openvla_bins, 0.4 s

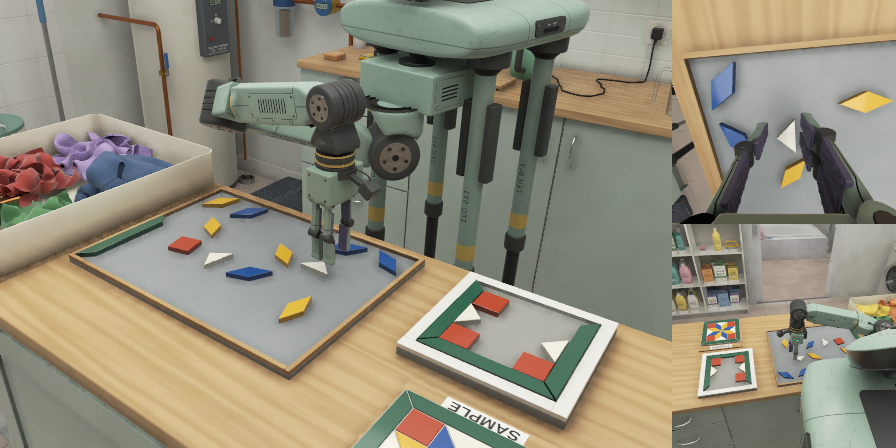R -3 37 1040, -1 89 46, -66 33 -67, 41. Base. Camera 576, 1 -89 -46

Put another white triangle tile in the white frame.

111 130 142 127 119 122 87 128 128 128
